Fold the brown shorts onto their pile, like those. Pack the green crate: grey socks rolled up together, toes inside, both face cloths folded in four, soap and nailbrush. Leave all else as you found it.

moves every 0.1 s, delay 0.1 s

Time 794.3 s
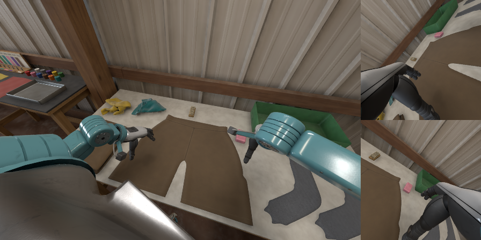C545 R567607319500600500559500580096t515488623i521606624m504606625e603565246 L465625331500600500441500420096t515512623i521394624m504394625e400593263 E536545

hold
E492501
E472502
E443505
E412507
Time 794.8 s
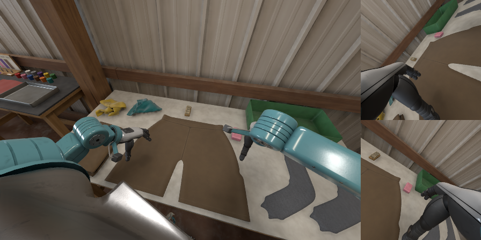C546 R558607325500600500551500586096t515488623i521606624m504606625e601564256 L454625327500600500449500414096t515512623i521394624m504394625e397592252 E531546

E383510
E361511
E348513
E345513
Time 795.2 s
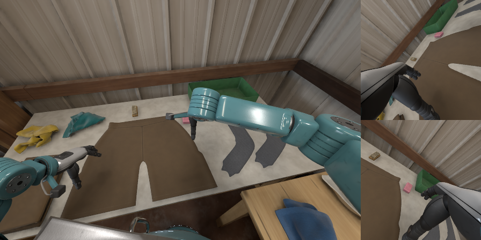C548 R499606340500600500498500600096t515488623i521606624m504606625e572563304 L410624287500600500502500400096t515512623i521394624m504394625e401592193 E499548

E351512
E366511
E390509
E421507
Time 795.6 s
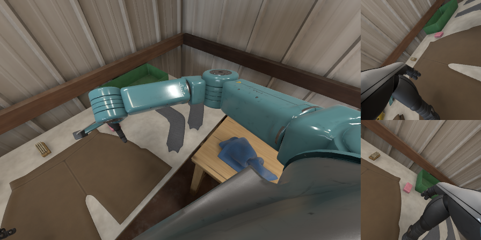C551 R438605318500600500442500581096t515488623i521606624m504606625e518562330 L394623224500600500559500419096t515512623i521394624m504394625e440591142 E464551

E454504
hold
hold
hold
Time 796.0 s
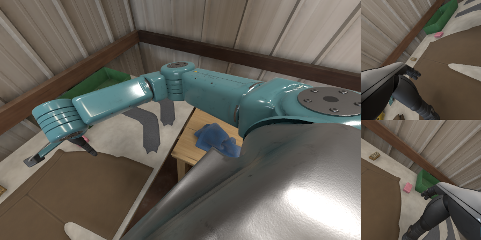C552 R425605307500600500430500571096t515488623i521606624m504606625e502562331 L397622207500600500571500429096t515512623i521394624m504394625e455590133 E455552

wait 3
E502500
E514499
E536497
E564496
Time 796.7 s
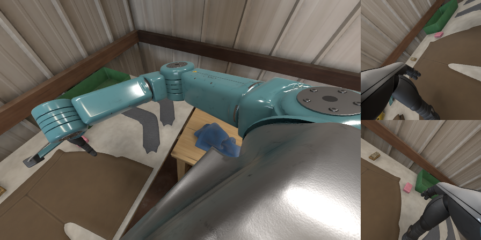C552 R427605309500600500432500573096t515488623i521606624m504606625e505562331 L396622210500600500569500427096t515512623i521394624m504394625e452590134 E457552

E593494
E619492
E640491
E655490
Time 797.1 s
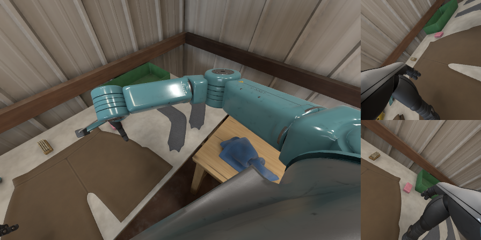C550 R464605333500600500466500594096t515488623i521606624m504606625e545563322 L397623254500600500534500406096t515512623i521394624m504394625e418591162 E480550

E665489
E667489
E663489
E652490
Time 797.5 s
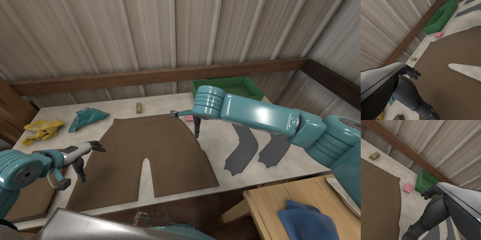C548 R541606333500600500536500593096t515488623i521606624m504606625e595564272 L439624318500600500464500407096t515512623i521394624m504394625e395592234 E521548

E635491
E612493
E585495
E555497
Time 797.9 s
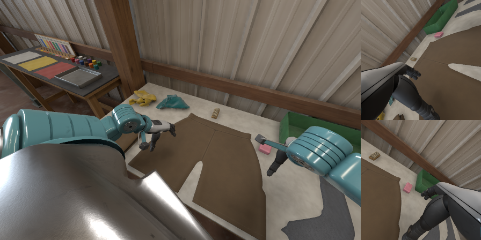C546 R591607296500600500581500559096t515488623i521606624m504606625e603564215 L497625339500600500419500441096t515512623i521394624m504394625e415593293 E554546

hold
hold
hold
hold
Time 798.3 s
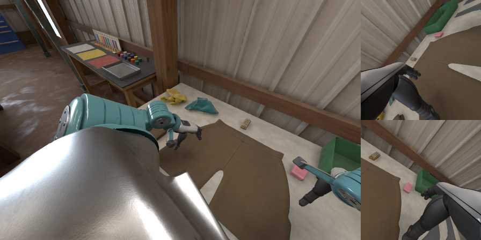C545 R599607283500600500588500547096t515488623i521606624m504606625e600565201 L512625338500600500412500453096t515512623i521394624m504394625e424593304 E562545

hold
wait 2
B499503499
B497509496
B494519491
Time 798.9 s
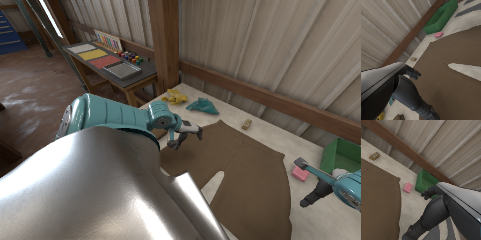C545 R599607283500600500588500547096t515488623i521606624m504606625e600565201 L512625338500600500412500453096t515512623i521394624m504394625e424593304 E562545

B491529486
B488537482
B485545479
B483551476
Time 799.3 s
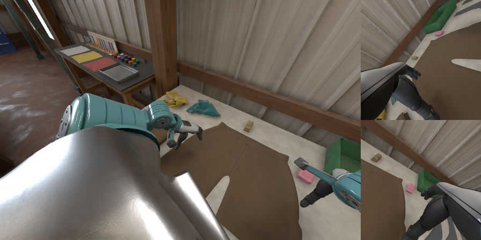C545 R599607283500600500588500547096t515488623i521606624m504606625e600565201 L512625338500600500412500453096t515512623i521394624m504394625e424593305 E562545

B482556474
B481561472
B480564470
B480564470
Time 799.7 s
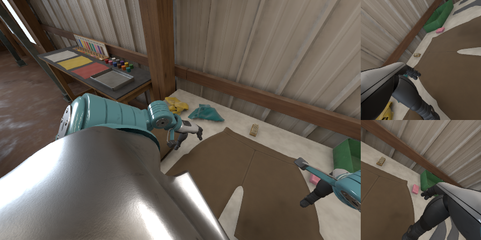C545 R600607283500600500588500547096t515488623i521606624m504606625e600565201 L513625338500600500412500453096t515512623i521394624m504394625e424593305 E562545

B480564470
B481562471
B482559472
B483554474
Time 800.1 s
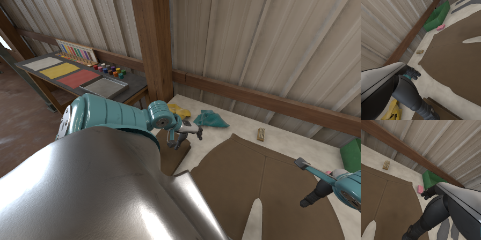C545 R600607283500600500588500547096t515488623i521606624m504606625e601565201 L513625338500600500412500453096t515512623i521394624m504394625e425593304 E562545

B484549477
B486542481
B489534484
B492525488
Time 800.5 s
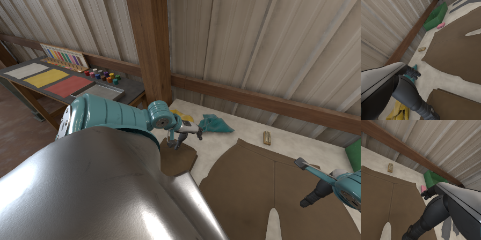C545 R600607282500600500588500547096t515488623i521606624m504606625e601565201 L513625338500600500412500453096t515512623i521394624m504394625e425593304 E562545

B495516492
hold
hold
hold
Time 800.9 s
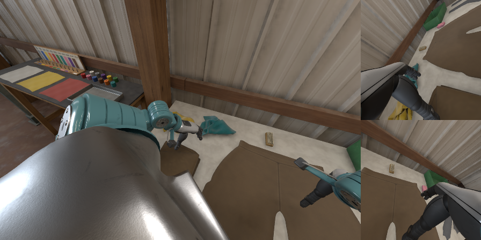C545 R600607283500600500588500547096t515488623i521606624m504606625e600565201 L513625338500600500412500453096t515512623i521394624m504394625e425593304 E562545

hold
hold
E498500
E484501
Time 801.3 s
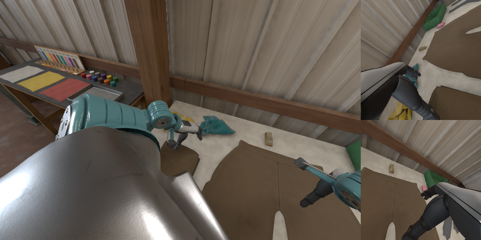C545 R600607283500600500588500547096t515488623i521606624m504606625e601565201 L512625338500600500412500453096t515512623i521394624m504394625e424593304 E562545

E456505
E422509
E394513
E381514
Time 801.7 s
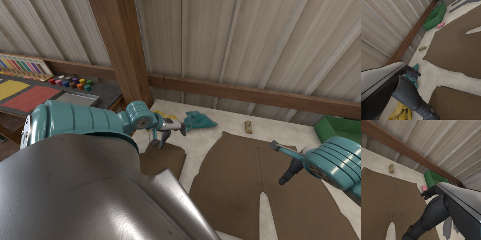C547 R586607302500600500577500564096t515488623i521606624m504606625e604564222 L490624338500600500423500436096t515512623i521394624m504394625e411592286 E550546

E386513
E409511
E443507
hold
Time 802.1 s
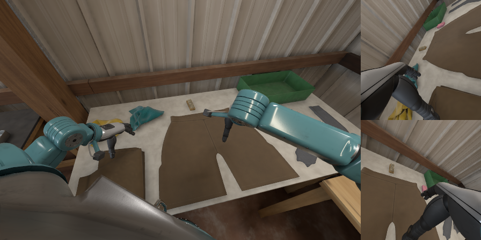C550 R543605333500600500538500593096t515488623i521606624m504606625e596563271 L440623319500600500462500407096t515512623i521394624m504394625e395591237 E522550

hold
hold
hold
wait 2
R499500499500498500500t500502501i500498501m500497500 L502499502t500498501i500502501m500503500
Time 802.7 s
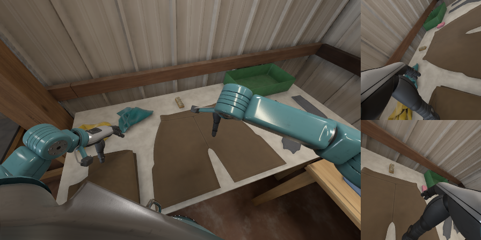C550 R539605334500600500534500594096t515488623i521606624m504606625e594563274 L437623317500600500466500406096t515512623i521394624m504394625e395591233 E520550

R497500497500496500500t500505501i500495501m500495500 L504497505500501500500t500496501i500505501m500505500
R495499494500493500500t500504501m500495500 L507495510500502500500m500505500
R492499491500489500500t500503501m500499500 L511493515500503500500t500497501m500501500
R489498488500486500500t500509502i500495501m500498500 L514491519500504500500t500491502i500505501m500502500
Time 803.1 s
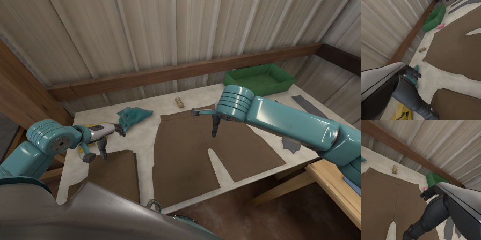C550 R537605332500600500525500597094t515492624i521600625m504602625e596563273 L440621321500600500464500407094t515508624i521399625m504399625e394592240 E520550

R488498487500484500500t500502500i500499500m500498500 L516489521500504500500t500498500i500501500m500502500
R488498487500483500500t500505501i500496501 L517489522500504500500t500494501i500504501
R488498486500483500500t500512501i500492501m500495500 L517489522500505500500t500488501i500508501m500505500
R488498486500483500500t500497499i500501499m500499500 L516489522500505500500t500502499i500499499m500501500
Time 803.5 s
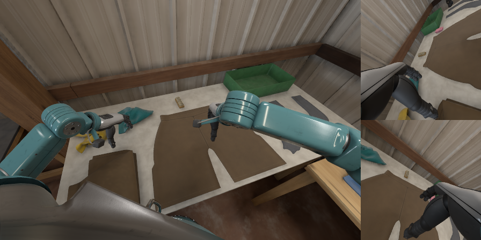C550 R532604326500600500501500600082t515500626i521595626m504599625e599563272 L447617330500600500458500409081t515500626i521405626m504401625e393592256 E520550

R488498487500483500500i500504499 L516489522500504500500i500496499m500499500
R488498487499483500500m500502500e506495498 L517489522500504499500m500498500
R488498486499483500500e506495498 L517489522500504499500
R488498486500483501500t500499500e505496498 L517489522501505500500
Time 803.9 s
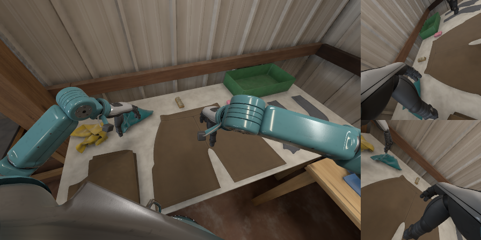C550 R527603320501600500476500597089t515495624i521599625m504599625e601561271 L454612339500600499452500412089t515505624i521401625m504401625e395591271 E520550

R488498487500483501500 L516489522501505500500t500501500
R487498487500483500500 L516489522500505500500
R487498486500483500500 L517489522500504499500
R487498486500483500500 L516490522500504499500
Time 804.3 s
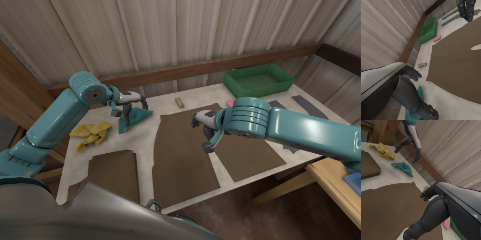C550 R521602315500600501453500588090t515494624i521599625m504599625e603560270 L461607348500600500446500416090t515506624i521401625m504401625e400590284 E520550

R488498486499483500500 L516490521500505500500
R488498486499483500500 L516491521501505500500
R489498486500483501500 L515492521501506500500
R489498486500484501500 L514492520500506500500
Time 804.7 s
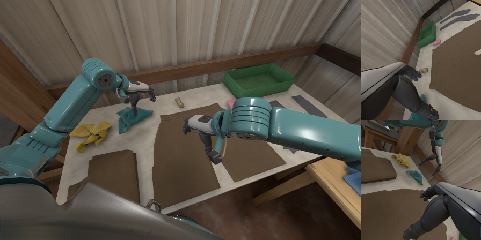C550 R516601309500600500433500574090t515494624i521599625m504599625e603559270 L467604357500600500440500420090t515506624i521401625m504401625e407588294 E520550

R488499486500484500500 L513493519500506499500
R488499486499483500500 L512495519500507499500
R488498486499483500500 L511496519500508500500
R489498486500483500500 L511496518501508500500
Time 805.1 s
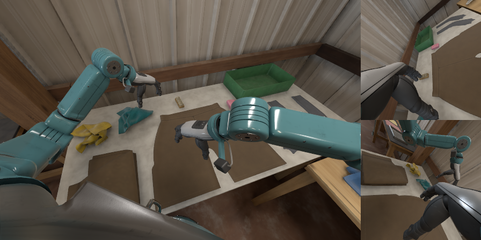C550 R512601304500600500419500558090t515494624i521599625m504599625e602559271 L472601364500600499433500426090t515506624i521401625m504401625e411586300 E520550

R490499485500483500500 L511497517501508500500
R489498485500483500500e496495504 L510498517500508500500
R489498485500483500500e495494505 L509498518500509500500
R489499485500483500500 L509498517500509499500
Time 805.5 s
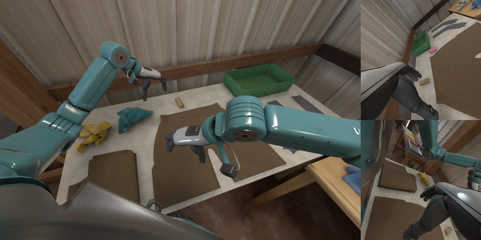C550 R507600297500600501406500533090t515494624i521599625m504599625e600556273 L477600373500600499423499436090t515506624i521401625m504401625e419583307 E520550

R490499485499483500500 L509498517501509500500
R490498486499483500500 L509498517501509500500
R489498486500484500500 L509499517500509500500
R489499485500484500500 L509499516500509500500
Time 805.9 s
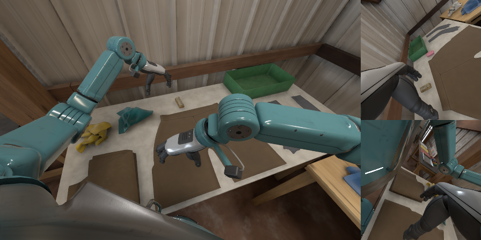C550 R502599291500600500400500509090t515494624i521599625m504599625e596556275 L481599380500600500416500446090t515506624i521401625m504401625e426579313 E520550

R489499484500483500500 L509499516500509500500
R490499485499483500500 L509498517501508500500
R489499486499483500500 L509498517501508500500
R490499487500485500500 L508499515500508500500
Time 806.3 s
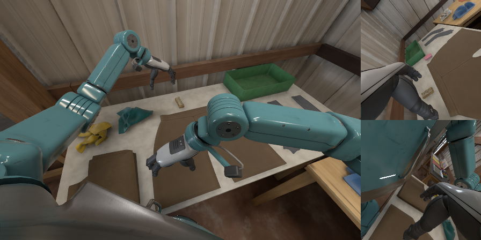C550 R498599284500600500401500484090t515494624i521599625m504599625e591557278 L485599387500600500409500458090t515506624i521401625m504401625e433573318 E520550

R492499488500487500500 L507499513500507500500
R494499492500491500500 L505499509500505500500
R496499495500494500500 L503499506
L501500503501501500500
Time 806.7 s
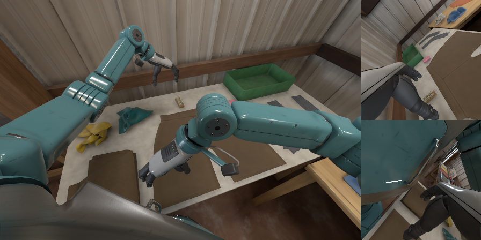C550 R495599280500600500405500470090t515494624i521599625m504599625e587557279 L487599391500600499406500465090t515506624i521401625m504401625e439568321 E520550

hold
L500500500500500500500
hold
hold
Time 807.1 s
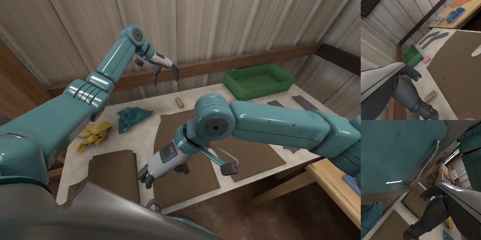C550 R495598280500600500405500470090t515494624i521599625m504599625e587557279 L487598391500600500406500465090t515506624i521401625m504401625e439568322 E520550

R500502500 L500502500
R500506500e500510499 L500506500e502507500
R500511500e500521500 L500512500e502515501
R500517500e500529501 L501518500e500522502
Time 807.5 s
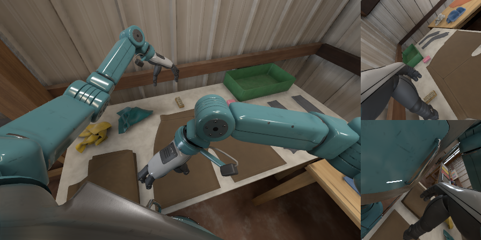C550 R495599280500600500405500470090t515494624i521599625m504599625e587559279 L487599391500600500406500465090t515506624i521401625m504401625e439569321 E520550

R500522500499500500500e500532502 L500523501e499526502
R500527501e500534501 L500527501e500528502
R500526500e500532502 L500527500e500528501
R500522500e500528503 L500524500e499526502
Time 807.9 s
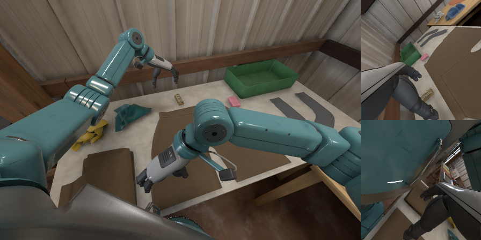C550 R494601278500600499405500470090t515494624i521599625m504599625e586564277 L486601389500600500406500465090t515506624i521401625m504401625e438571319 E520550

R500519500e500525504 L500519500e498524503
R500520500e500525504 L500520500e498524503
R500520500e500525504 L500520500e498524503
R500521500e500526504 L500521500499500500500e499525503
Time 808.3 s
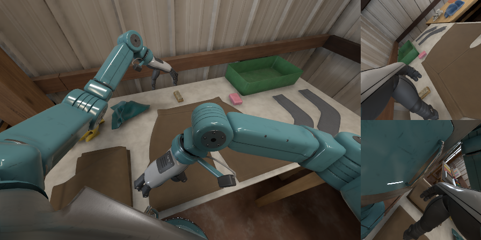C550 R493601275500600499405500470090t515494624i521599625m504599625e584566276 L485601386500600500406500465090t515506624i521401625m504401625e436573318 E520550

R500520500e500526505 L500520500e499525503
R500520500e500526505 L500521500e498526503
R500521500e500526505 L500521500e497526503
R500522500e500526505 L500522500e497527503
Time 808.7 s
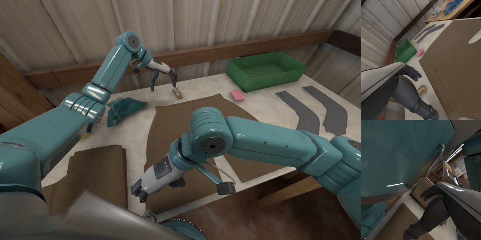C550 R492600272500600499405500470090t515494624i521599625m504599625e583568275 L484601383500600499406500465090t515506624i521401625m504401625e435575316 E520550

R500522500e500527505 L500522500e497527503
R500521500e500526506 L500521500e497526503
R500520500e500525506 L500520500e497526503
R500521500e500526506 L500520500e497526503
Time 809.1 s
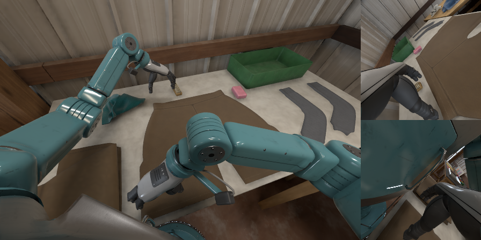C550 R491600269500600499405500470090t515494624i521599625m504599625e582568273 L483601380500600499406500465090t515506624i521401625m504401625e433575313 E520550

R500522500e500527506 L500521500e496526503
R500520501499500501500e500526506 L500518500e496525504
R500515502e500522508 L500512499501500500500e496523505
R500509501e500514505 L500505499e497514503
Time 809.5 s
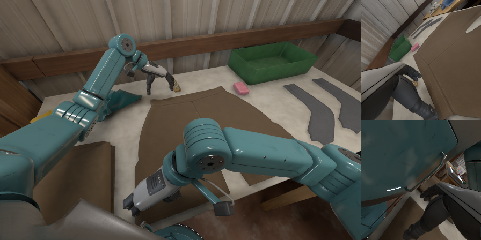C550 R489599265499600498405499470090t515494624i521599625m504599625e580571272 L481599375500600500406500465090t515506624i521401625m504401625e429578311 E520550

R500503500 L499501500
hold
hold
hold
